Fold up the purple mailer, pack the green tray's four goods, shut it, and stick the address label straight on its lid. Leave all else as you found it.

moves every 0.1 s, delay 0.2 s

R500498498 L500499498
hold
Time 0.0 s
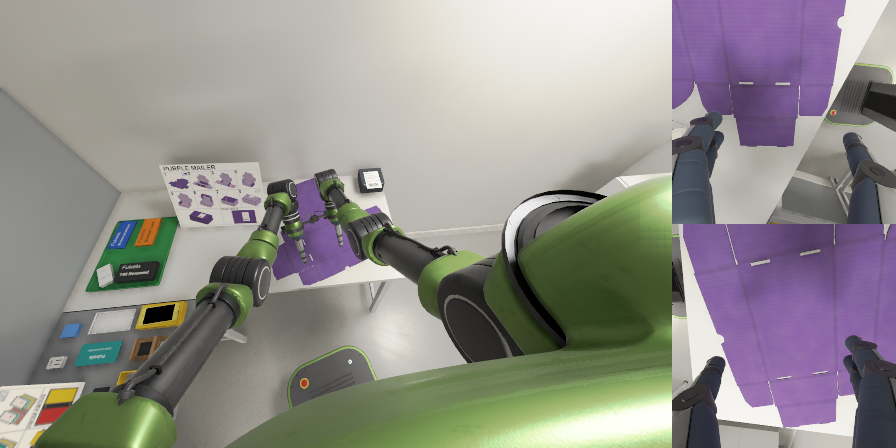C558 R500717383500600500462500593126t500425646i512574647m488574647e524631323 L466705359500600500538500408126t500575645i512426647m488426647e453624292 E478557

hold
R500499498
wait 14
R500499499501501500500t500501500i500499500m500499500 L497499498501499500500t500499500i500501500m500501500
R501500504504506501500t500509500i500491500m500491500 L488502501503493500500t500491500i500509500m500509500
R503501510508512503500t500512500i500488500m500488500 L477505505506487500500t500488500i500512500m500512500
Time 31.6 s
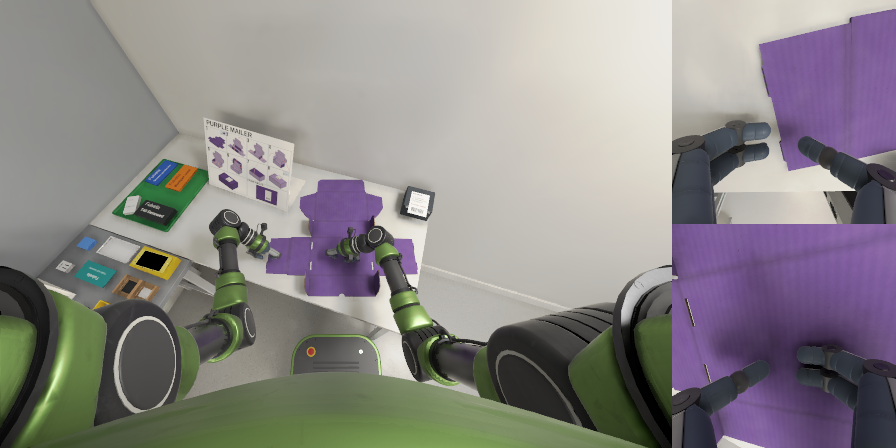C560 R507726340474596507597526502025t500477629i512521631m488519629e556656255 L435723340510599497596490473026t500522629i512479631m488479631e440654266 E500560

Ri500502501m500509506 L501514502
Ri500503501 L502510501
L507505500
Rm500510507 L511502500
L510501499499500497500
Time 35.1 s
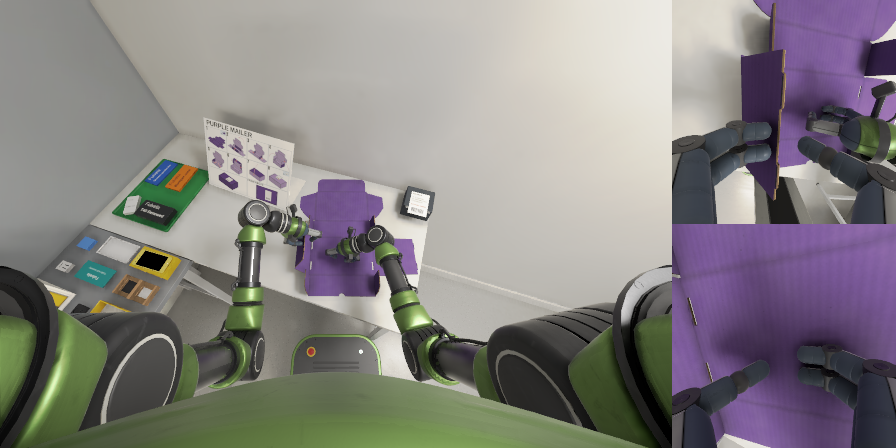C560 R506725340473596506596527502026t500477629i512521631m488520630e556656255 L483690342526596508597474497025t500522629i512479630m488480629e448656254 E500560

R527481498499496497500m500518508 L534504496505500499500
R545478500499495496500m500517507 L543527493506500499500m500499501
R558482500499495496500m500508502 L547536491507500499500
R565489500499495495500m500490495 L545541491507500499500
R568493500498495495500m500485493 L540546492506500500500
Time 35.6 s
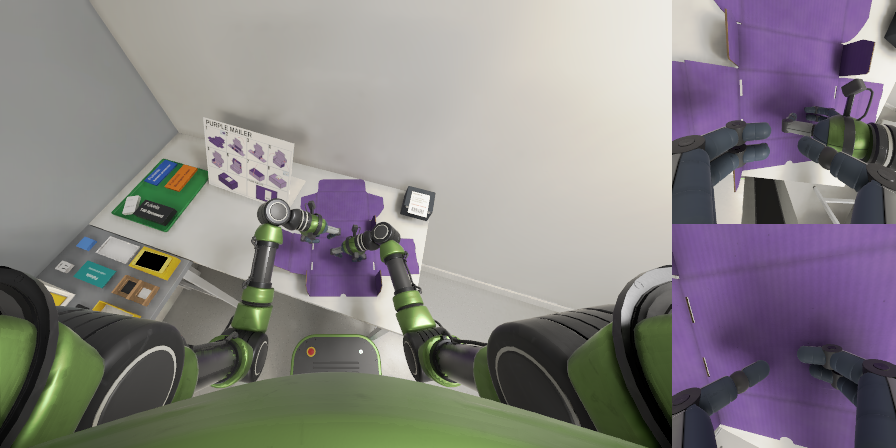C561 R516720339476597504597523505034t500477629i512521631m488536638e557656253 L496689341527595513596473496026t500522629i512479630m488479630e449656250 E500560

R568494502498495494500 L527552495501500500500
R568495502498495494500m500492496 L515557498496500500500
R568495502498495494500 L505558499493500499500
R568496502498495494500 L501555499493500499500
R568499500498494494500 L500547499494500499500
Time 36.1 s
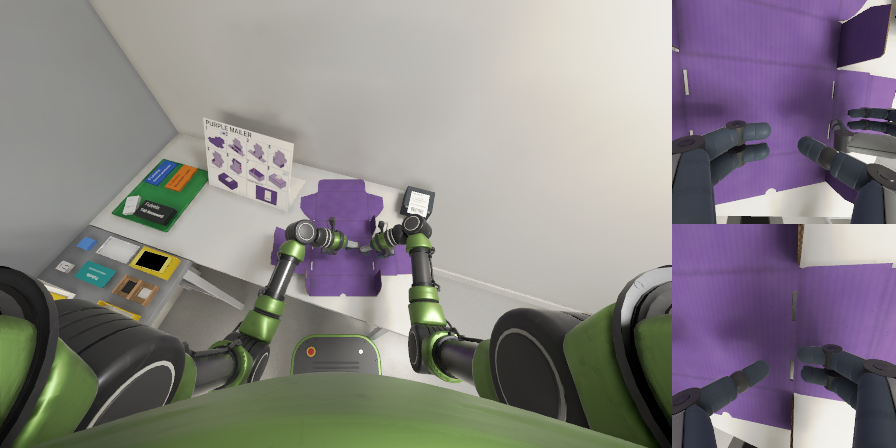C561 R546718340483599501598517512027t500477629i512521631m488522631e560656257 L509713340527595514596474496026t500522629i512479630m488479631e450656251 E500560

R565502499499494494500 L500537499495500500500
R547502498499495496500 L499524499
hold
L499508498
Lm500498503
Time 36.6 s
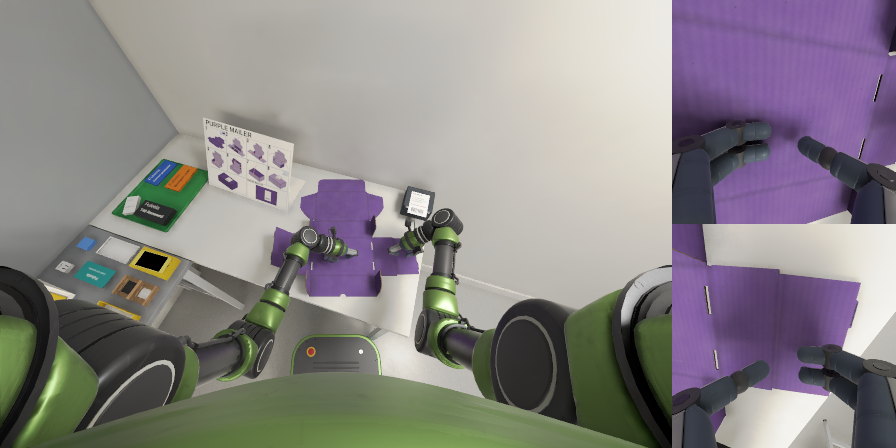C560 R569718341488599499597512519027t500477629i512521631m488521631e564654264 L509726340526596507596474498025t500522629i512480630m488481629e451656257 E500560

Lm500497503
R500500500 Li500498501m500497504
L500507498500500498500m500496504
hold
R500500501 Li500497501m500495505
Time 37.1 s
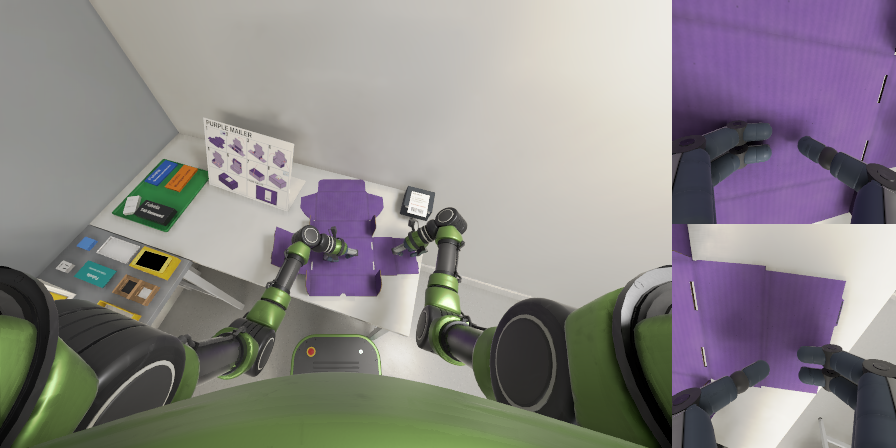C560 R570718341489599498598511519027t500477629i512521631m488521631e564654265 L509726340525596507597475498024t500522629i512480630m488481629e451656257 E500560

hold
Li500497502m500495506
Lm500494506
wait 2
R511504499500498500500 Lm500493506
R522509498500495500500
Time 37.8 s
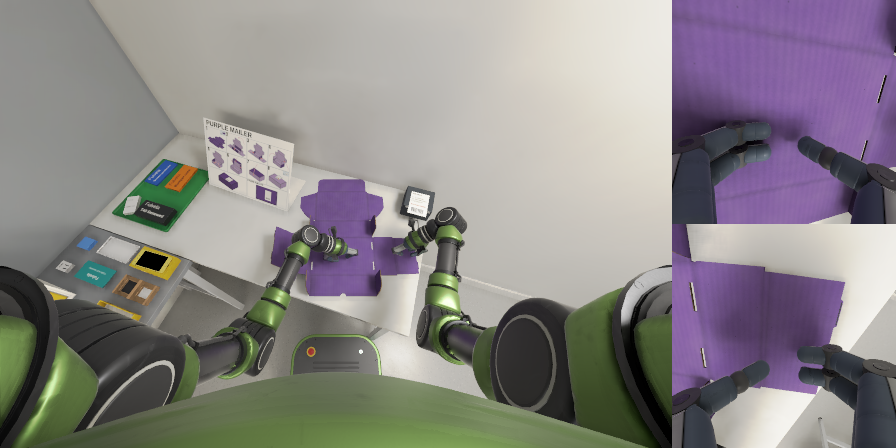C560 R570718341489599498598511519027t500477629i512521631m488521631e565654265 L509726340526596507597475498025t500522629i512479630m488481629e451656257 E500560

R531513498501493498500 Li500497502m500492507
R532514499502493497500
R523516499501495499500 Lm500491507
R512517499499498501500 Li500497501
R503515500 Lm500491507
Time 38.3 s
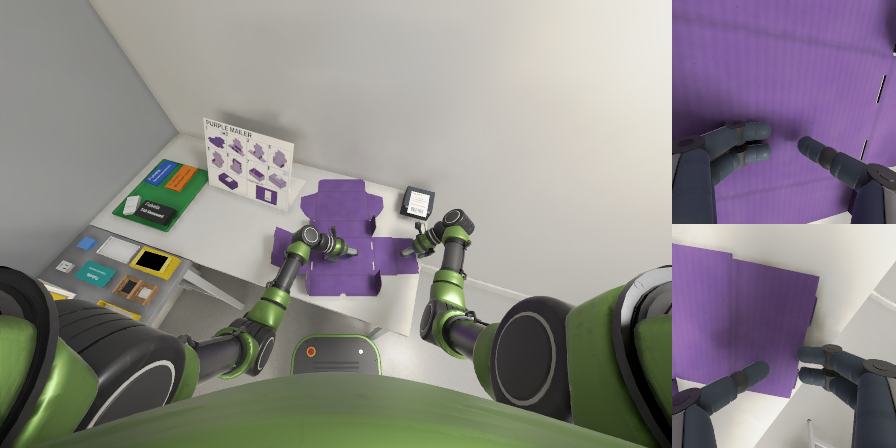C560 R581724341491600499596509527027t500477629i512521631m488521631e568653269 L509725340526596507597474498025t500522629i512479631m488481630e451656257 E500560

R498510500
R494505500 Lm500490507
R490502500500500501500
R490501499499500504500i500501500 Lm500489507
R494500499499500507500
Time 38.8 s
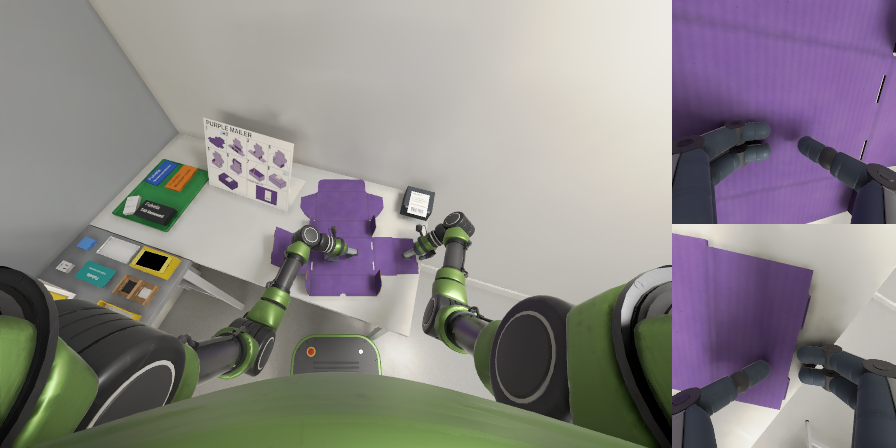C560 R580727341490599498596511527026t500478629i512521631m488521630e569652271 L509725340526596507597474498025t500522629i512478631m488481630e451656258 E500560

R496498500505499509500 Lm500489508
R498496500512499508500i500497500 Li500498501m500489508
R497495500515502506500i500496500 Lm500488508
R497494500513505505500i500495499 Li500499501
R496494500510507504500i500494498
